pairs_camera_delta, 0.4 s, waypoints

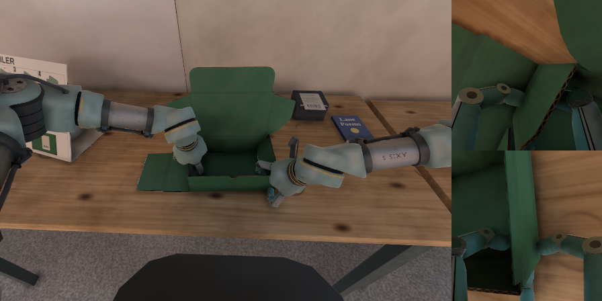R 129 92 623, -22 28 93, 73 68 -3, 35, tips 0 -30 132, 19 11 130, -21 12 131. L -99 36 699, 2 40 92, 50 -80 33, 1, tips 0 7 131, 11 -5 132, -6 -2 130. Base. Head 2 45. Camera 523, 0 -71 -70

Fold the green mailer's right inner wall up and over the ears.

R: position x=+4 y=+4 z=+2 rotation rx=-0.4 ry=+0.3 rz=+0.1 grip=-19 thumb thumb_x=+0 thumb_y=+9 thumb_z=-4 index index_x=-6 index_y=-4 index_z=-3 middle middle_x=+7 middle_y=-4 middle_z=-4 | L: position x=-1 y=+10 z=+9 rotation rx=-0.1 ry=-0.5 rz=+0.5 grip=-1 thumb thumb_x=+0 thumb_y=-5 thumb_z=-4 index index_x=-11 index_y=+5 index_z=-6 middle middle_x=+5 middle_y=+2 middle_z=-4 | base forward=+0 left=+0 turn_left=+0.0 | head pan=-0.1 tilt=+0.0
